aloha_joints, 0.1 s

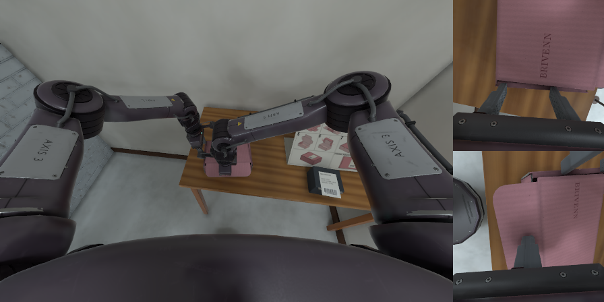R joints 94 7 -118 96 -62 -14 88, 458 6 112, 26 0 -97, 97 1 26, 0. L joints 92 19 -126 67 -49 20 56, 578 119 88, 0 -17 -99, -100 -2 0, 70. Torso joints 811. Base. Head 0 55. Camera 126 1 711, 57 0 -82, 0 -100 0
[1.608, 0.323, -2.201, 1.173, -0.856, 0.353, 0.975, 0.64, 1.639, 0.128, -2.063, 1.679, -1.075, -0.248, 1.529, 0.00, 0.811, 0.000, 0.000, 0.000, 0.001, 0.960]

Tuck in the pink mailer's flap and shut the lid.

[1.589, 0.313, -2.212, 1.163, -0.847, 0.342, 0.968, 0.64, 1.662, 0.133, -2.059, 1.739, -1.091, -0.252, 1.580, 0.02, 0.810, 0.000, 0.000, 0.000, -0.001, 0.959]
